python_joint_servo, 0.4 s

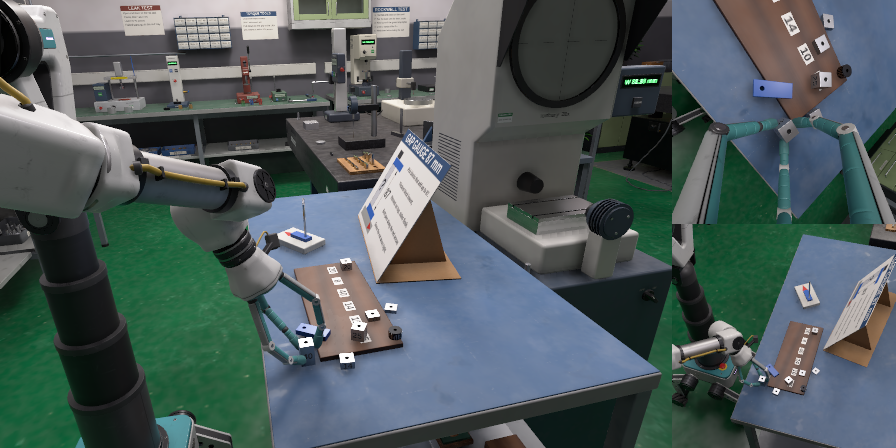R joints 73 70 -105 119 -136 54 -55, 453 -284 28, 42 1 -91, 48 -85 21, 25, tips 0 -17 199, 17 10 199, -18 11 199. Torso joints 486. Base. Camera 422 -883 498, 14 91 -38, 99 -17 -3
arm.servo_j([1.275, 1.218, -1.824, 2.079, -2.377, 0.946, -0.955])
arm.gripper.move(0.025)
arm.move_thumb(0.000, -0.017, 0.199)
arm.move_index(0.017, 0.010, 0.199)
arm.move_middle(-0.018, 0.011, 0.199)
torso.move(0.486)
base.move(0.000, 0.000, 0.000)

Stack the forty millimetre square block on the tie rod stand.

arm.servo_j([1.345, 1.270, -1.783, 2.149, -2.282, 1.018, -1.013])
arm.gripper.move(0.010)
arm.move_thumb(0.000, -0.012, 0.197)
arm.move_index(0.011, 0.006, 0.197)
arm.move_middle(-0.011, 0.006, 0.197)
